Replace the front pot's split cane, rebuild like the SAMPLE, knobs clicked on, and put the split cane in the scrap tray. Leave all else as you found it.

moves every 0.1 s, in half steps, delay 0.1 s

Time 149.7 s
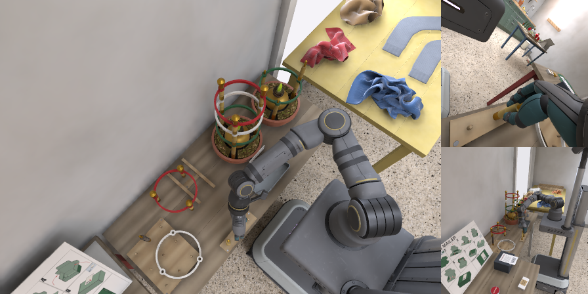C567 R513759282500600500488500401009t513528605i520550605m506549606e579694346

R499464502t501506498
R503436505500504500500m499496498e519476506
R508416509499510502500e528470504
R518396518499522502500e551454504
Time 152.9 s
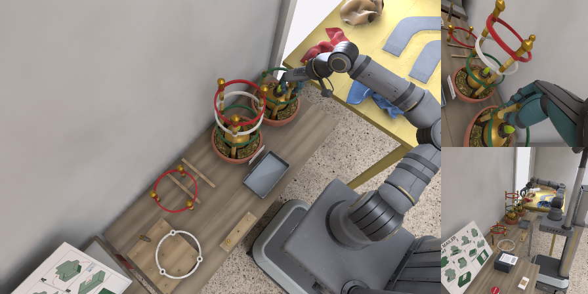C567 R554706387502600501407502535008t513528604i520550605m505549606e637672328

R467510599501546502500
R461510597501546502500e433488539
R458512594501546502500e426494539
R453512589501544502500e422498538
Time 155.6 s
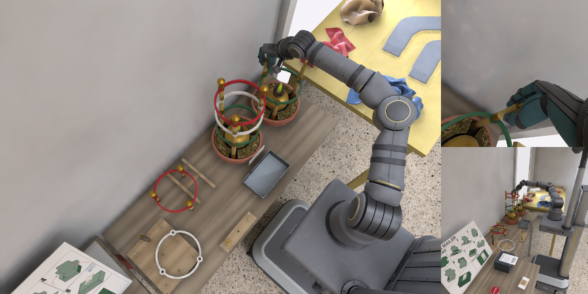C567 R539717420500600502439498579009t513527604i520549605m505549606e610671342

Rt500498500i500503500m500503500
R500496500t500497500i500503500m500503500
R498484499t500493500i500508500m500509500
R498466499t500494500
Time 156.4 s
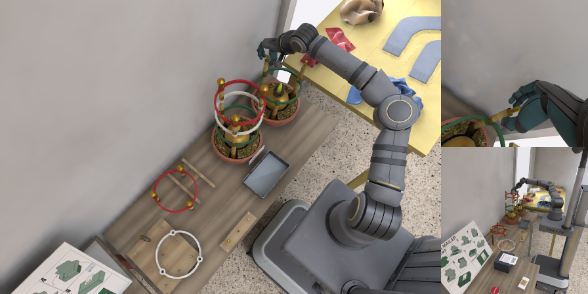C567 R538709419500600502438498578027t512519604i520559605m505559606e609668341

R470390437502474501500
R467396426502470501500
R464404417502466501500
R462412410502464501500e505474483
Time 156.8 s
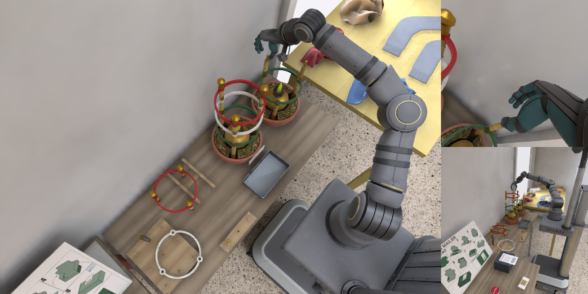C567 R534690409499600503428497569028t512519604i520559605m505559606e609661338

R460424403502462501500e506480485
R461434399499462502500e506484487
R460446393499460502500e508486488
R462454389499460502500e507490490
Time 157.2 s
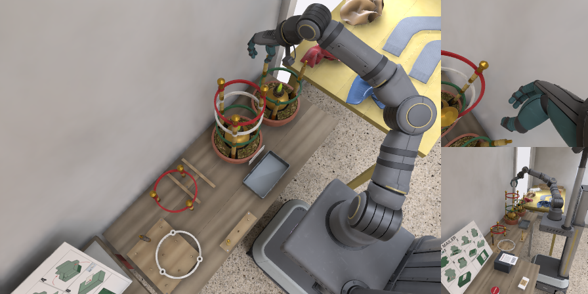C567 R527676393498600505414496552028t512519604i520559605m505559606e610657335

R463468385500458500500e510494493
R463480383500458500500e509498496
R466494382500458500500e511502499
R468506380498460501500e510508501
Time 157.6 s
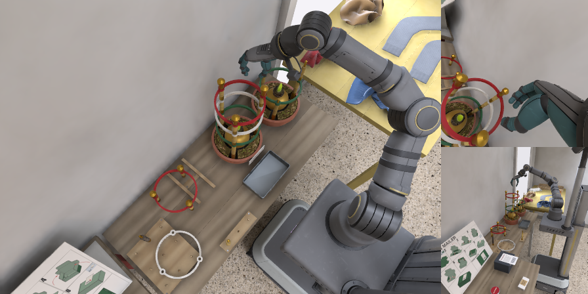C567 R521669373497600505404495529028t512519604i520559605m505559606e612655333

R471518379498460501500e512512503
R471528379498460501500e508516509
R474540382498460499500
R476548383498460499500
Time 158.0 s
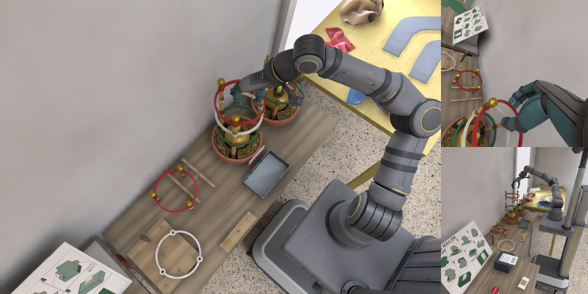C567 R516671352495600504400495505028t512519604i520559605m505559606e614657333

R477556385498462499500
R479562388498462499500
R479568392498462499500
R483574395498462499500e479528523
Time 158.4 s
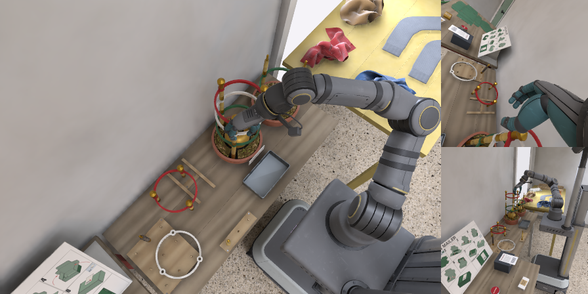C567 R512681331495600502402496482028t512519604i520559605m505559606e614659335

R482578397499462498500
R485582402499462498500
R484586406499462498500
R485590408499464498500
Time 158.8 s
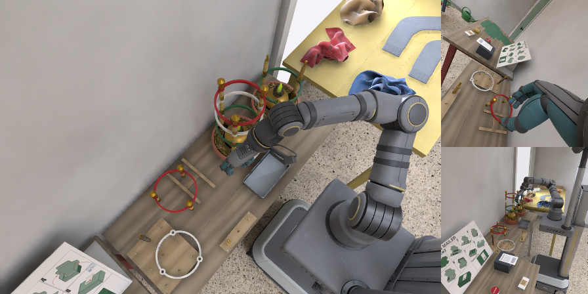C567 R509694313496600501409497460028t512519604i520559605m505559606e609663339

R484592410499464498500
R486594413499464498500
R487596415499462498500e432532518
R489600418501462498500
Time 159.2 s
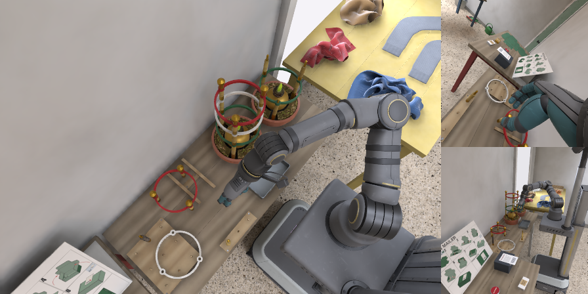C567 R506710296498600500420498440028t512519604i520559605m505559606e600666342

R488602419501464498500
R489600422501466498500
R491594431501468498500
R492584441501472498500
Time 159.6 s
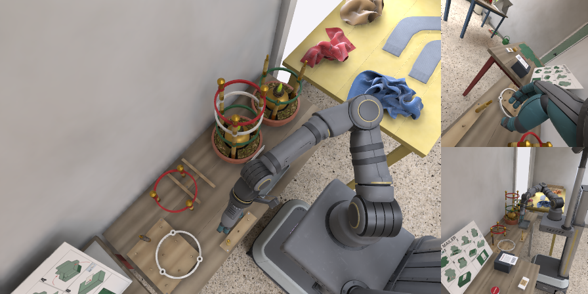C567 R505728282499600500435499424028t512519604i520559605m505559606e587671343

R494568457500478500500e447532497
R496550470500486500500e461528497
R498530485
hold
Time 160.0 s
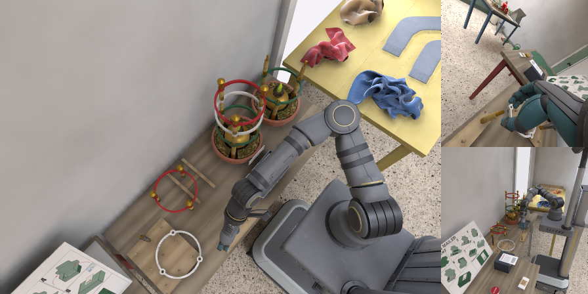C567 R503741273500600500447500415028t512519604i520559605m505559606e576677343

hold
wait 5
R501498502
hold
hold
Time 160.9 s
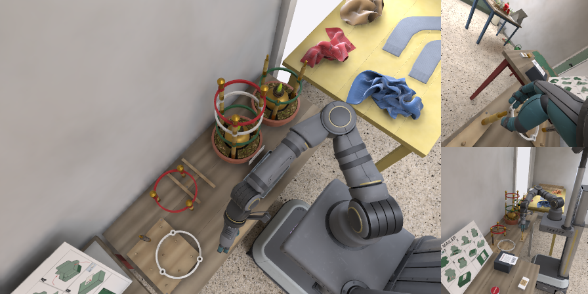C567 R503743272500600500447500415028t512519604i520559605m505559606e575678342

R500498500
hold
R500516500
R499548502500498500500
R499572502
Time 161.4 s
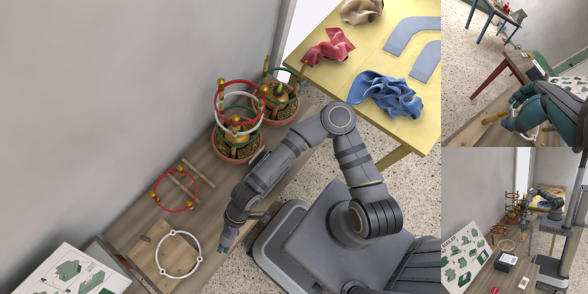C567 R503744272500600500447500415028t512519604i520559605m505559606e575678342

R499574502
R499560502t500502500i500501500m500499499
R501542502t501506499i500499500m500497499
R502526501t500503500e496514501
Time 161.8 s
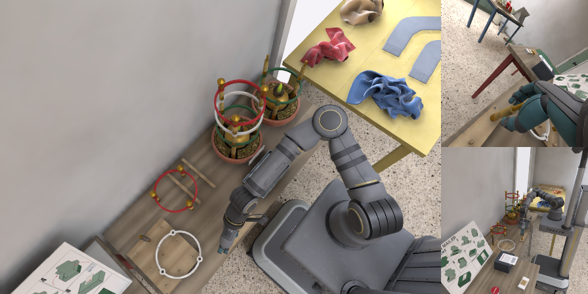C567 R503757272500600500448500414027t512520604i520560605m505559605e572682342

R502512501t500502500i500500501m500499500
Rt500504499i500498500m500498500
Rt500499500i500501500m500501500
Rt500504499i500498499m500498499
Rt500499501i500498500m500499500
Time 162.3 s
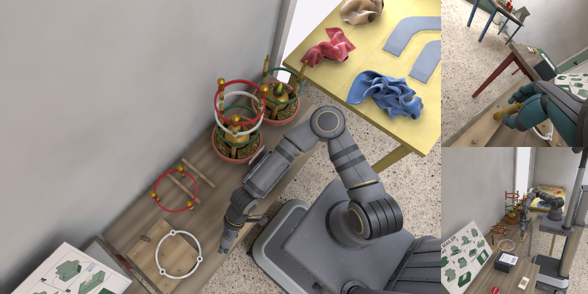C567 R503759272500600500448500414021t513524604i520558605m505557605e571684342

Rt500502501i500496501m500496501
Rt500502501i500497501
Rt500504500i500495500m500496500
Rt500505500i500493500m500495500
Rt500505500i500493500m500495500
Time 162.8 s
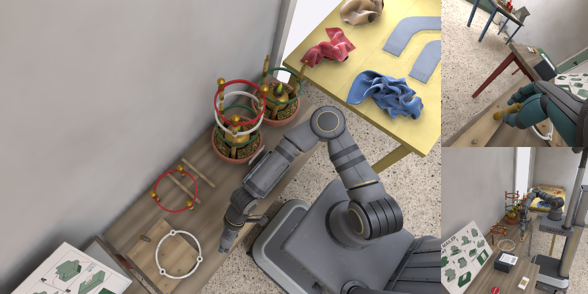C567 R503759272500600500448500414015t513526605i520554606m505553606e571683342

Rt500505500i500494500m500495500
Rt500503499i500498499m500499499
Rt500507497i499497498m500498498
hold
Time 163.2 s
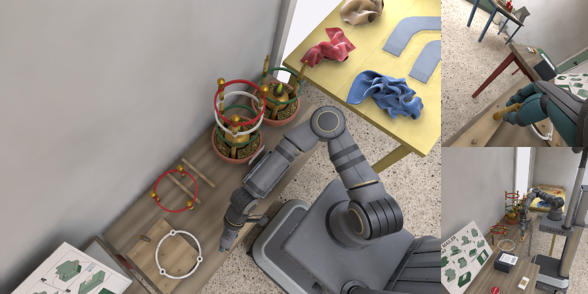C567 R503759272500600500448500414009t513528605i520549606m505550606e571683342

Rt501508498i499495499m500496499
hold
hold
hold
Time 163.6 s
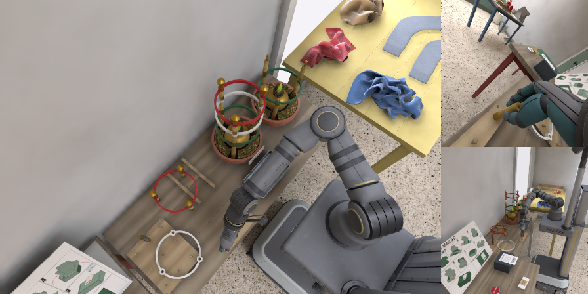C567 R503759272500600500448500414008t513529605i520550606m505550606e571683342

hold
R499484502
R499464502
R504436507500504500500
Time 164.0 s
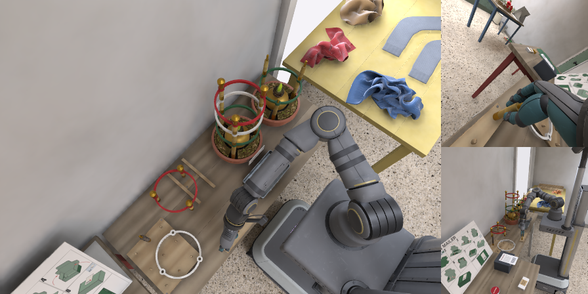C567 R503758272500600500448500415008t513528605i520549606m505550606e571683342

R510416515500508500500
R520398531501516498500e562452508
R530390546501524498500e587452509
R540390562501532498500e603454503
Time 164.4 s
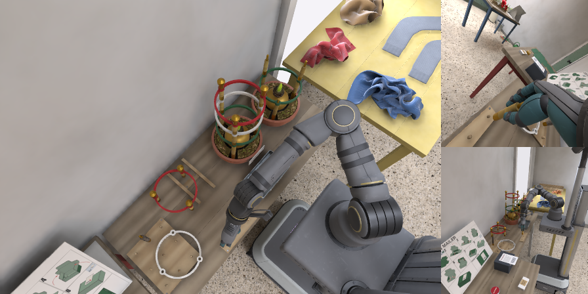C567 R505743276501600500443501418008t513528605i520549606m505550606e577677343

R546394570501534498500
R553402576501536496500
R556410581499538496500
R562422587499540498500
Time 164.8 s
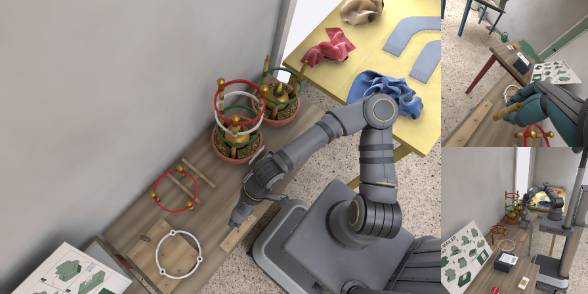C567 R513725288501600501427502432008t513528605i520549606m505549606e596669343

R565432592499540498500e623506471
R570444595501540498500e621516464
R571454600501542498500
R572468602501542498500
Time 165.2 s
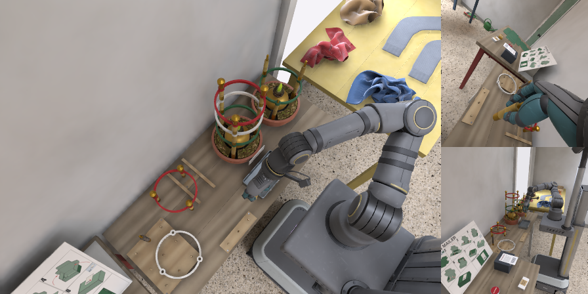C567 R525713304502600500413502451008t513528605i520549606m505549606e618669339

R572476604501542498500
R571484606501542498500
R569488607500544500500
R564492610500544500500
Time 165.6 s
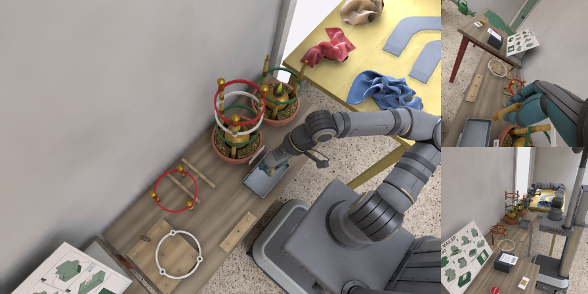C567 R537709322503600500403502475008t513528605i520549606m505549606e636672329

R561496612500544500500e544514455
R555500612500544500500e531508463
R551504611500544500500e523504471
R542504612501544498500e512492481
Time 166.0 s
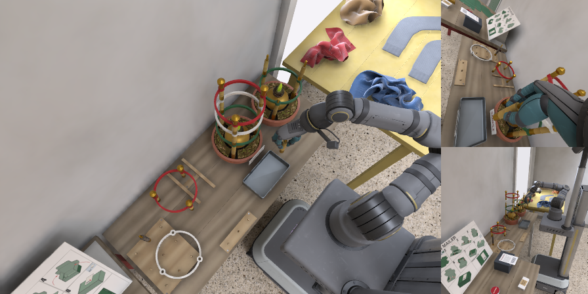C567 R547708341501600498400501501008t513528605i520549606m505549606e645675321

R532504611502544499500e500486492
R521504612502544501500
R511504612502546501500
R503504611502546501500
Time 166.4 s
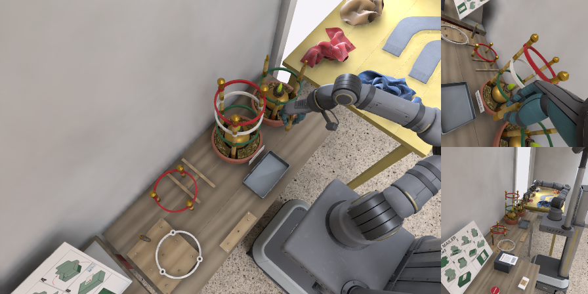C567 R553709360501600498404502527008t513528605i520549606m505549606e646673319

R495502611504546501500
R486502606504542501500
R480504596504538501500e455474535
R480508577504532501500e459484532
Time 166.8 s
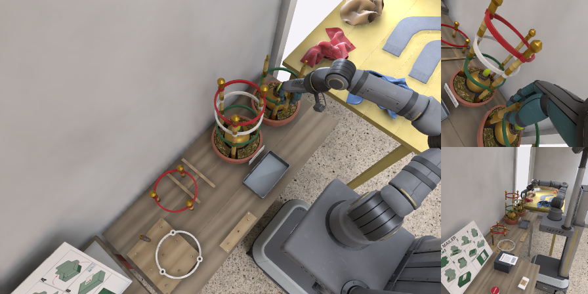C567 R552710379500600498415501552008t513528605i520549606m505549606e640668323

R481510557504524501500
R489508532
R494504515502506499500
hold
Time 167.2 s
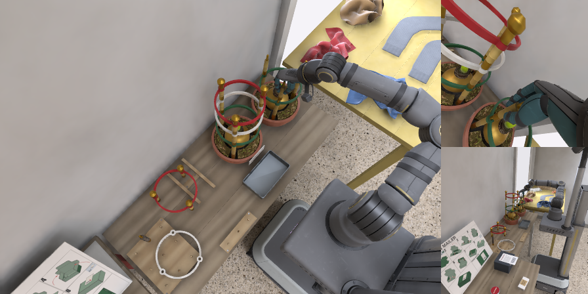C567 R549711389500600500422500563008t513528605i520549606m505549606e634666327

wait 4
R498500499
hold
hold
R498500499
hold
hold
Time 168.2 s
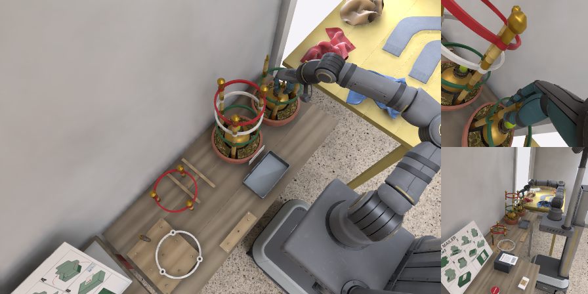C567 R549711389500600500422500563008t513528605i520549606m505549606e634665327

R498502501499500502500
R498506501
R498510499
R498514499
R498516499
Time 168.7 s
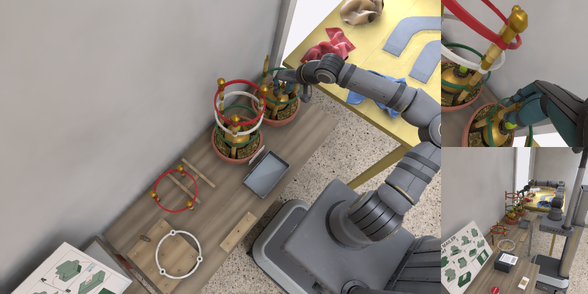C567 R549712389500600500422500563008t513528605i520549606m505549606e634666328

R500520500
R500520500
R500520500
R498514501
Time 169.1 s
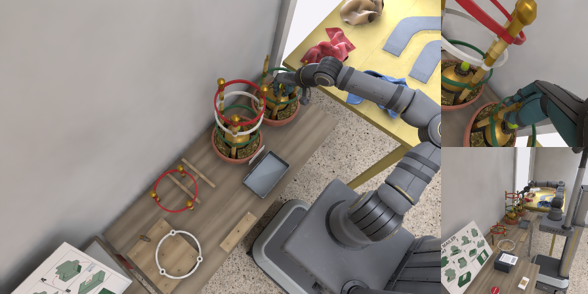C567 R549716389499600500422500563008t513528605i520549606m505549606e634666328

R498508501
hold
hold
R500500500t501506499i499497499m500498499
Rt500502500i500499500m500499500
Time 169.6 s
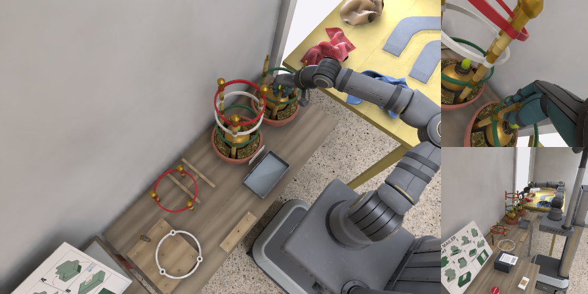C567 R549717389499600500422499563008t513528605i520549606m505549606e634667328

Rt500499500i500501500m500501500
Rt500499500i500501500
R500498500t500498500i500502500m500502500
R500496500t500498500i500503500m500503500
R498482499t500495500i500507500m500506500
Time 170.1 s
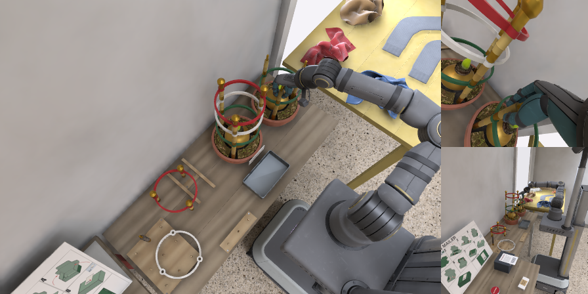C567 R549717389499600500422500563012t513526605i520551606m505551606e634667328

R498466499t500492499i500509499m500509499
R499440498t500494499m500507499
R500420492500498500500i500504499e501486490
R502396480501492502500i500501500m500501500
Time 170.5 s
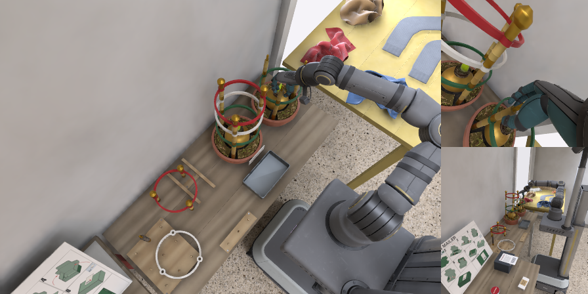C567 R549712388499600500422500563026t512520605i520559605m505559605e634665327

R502384463501486502500t500501500i500499500m500499500
R502382444501480502500t500501500
R498390427501476502500e512488479
R493406408501470504500
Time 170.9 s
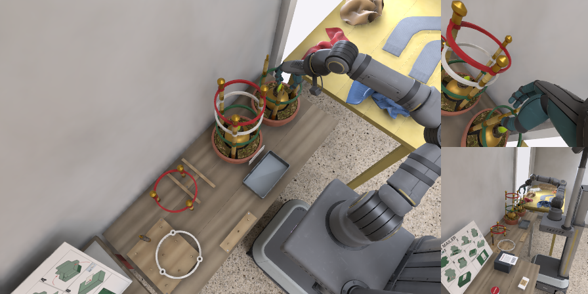C567 R549693383498600501418498558027t512520604i520559605m505559605e635661324

R488424397501466504500
R483446387501462504500
R474464382500460506500
R464484381500458506500
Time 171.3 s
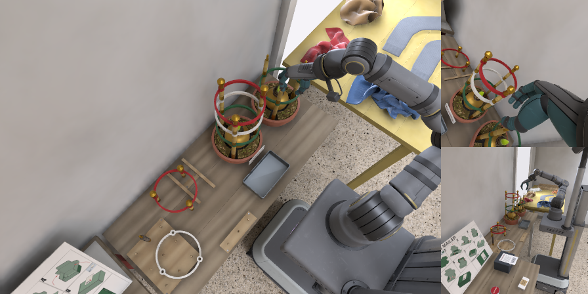C567 R548678366495600502409495541026t513520604i520559605m505559605e638661320

R455500383500458506500
R446516386500458508500e498524520
R441528389500460508500e492524527
R436540392500462508500e484522533
